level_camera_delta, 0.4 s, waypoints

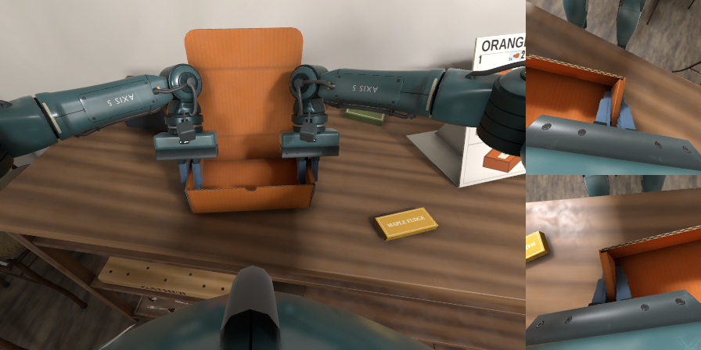R 93 413 350, 3 89 -46, -100 0 -6, 10. L -141 405 333, 3 87 -49, -100 0 -7, 10. Base. Head -2 47. Camera 440, 0 73 68, 100 0 0

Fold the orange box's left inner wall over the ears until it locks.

R502513498492500499499 L499521502497499500499 B500500500
